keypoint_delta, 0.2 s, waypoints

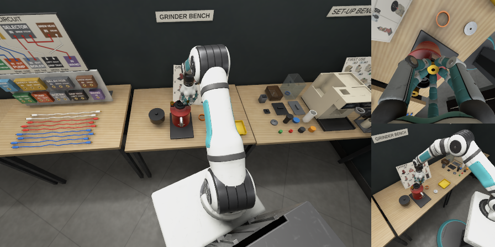R 19 781 730, 0 100 0, -30 0 -95, 23, tips 0 -20 147, 19 -7 148, 11 16 146, -11 16 147, -18 -6 147. Base. Camera 1007, 0 82 58, 100 0 0

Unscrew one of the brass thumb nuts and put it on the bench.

R500494500518500495484500504t500499499i500500499m501500499r499500499l500500499 B500500500
